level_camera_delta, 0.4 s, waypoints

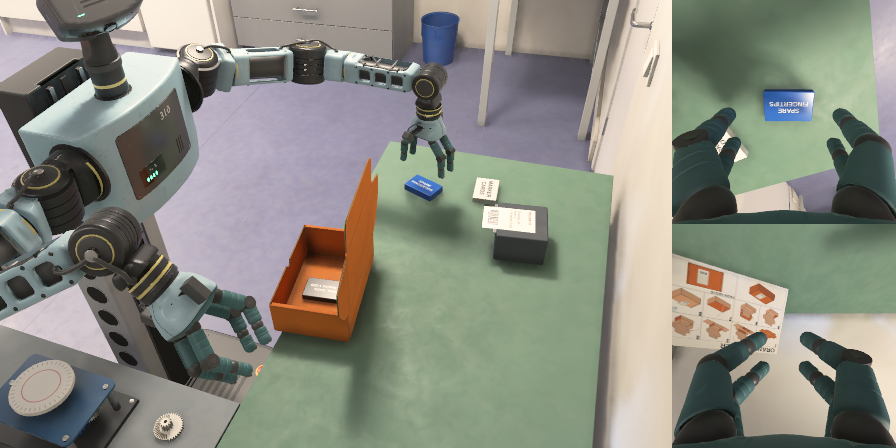R -158 612 460, 66 71 -25, 36 0 93, 34, tips 19 -25 131, 19 25 131, -19 25 131, -19 -25 131. L 169 872 1228, 0 100 0, -72 0 70, 101, tips 19 59 131, 19 -58 131, -19 -58 131, -19 58 131. Base. Camera 1770, -4 65 75, 100 7 0

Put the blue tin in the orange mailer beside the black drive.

R500500500500500500499t500500500i500499500m500500500r500500500 L497582505500500500501t500500500i500500500m500500500r500500500 B500500500
